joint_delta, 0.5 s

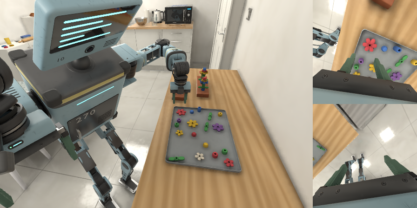R joints 11 139 39 108 137 -86 41, 420 -269 1145, 0 0 -100, 0 -100 0, 110. L joints 97 99 -72 138 -90 85 -13, 307 414 892, 0 0 -100, 79 62 0, 54. Torso joints 379. Base. Camera 712 -247 1429, -54 61 -58, 77 64 -5

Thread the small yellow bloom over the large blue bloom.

R500500500499500499499500 L510241481447434561742500
